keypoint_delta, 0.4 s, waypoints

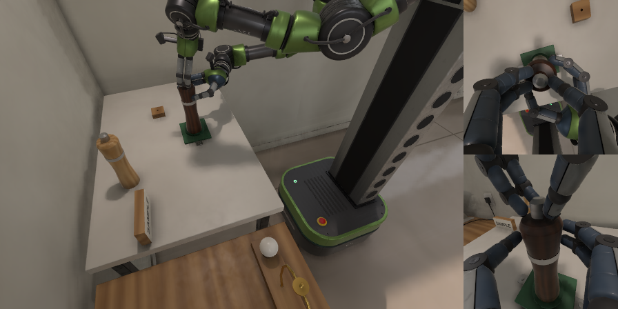R -153 400 656, -72 9 -69, -69 -1 73, 52, tips 0 -34 145, 12 36 147, -12 34 146. L -155 354 655, -23 97 0, 4 1 100, 20, tips 0 18 144, 12 -19 146, -12 -18 146. Base. Camera 564, -2 73 68, 100 3 0

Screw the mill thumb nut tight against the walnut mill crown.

R533500441405498592472499638t500499500i500499500m500500500 L486499527486499434564500467t500502501i500499500m500498501 B500500500
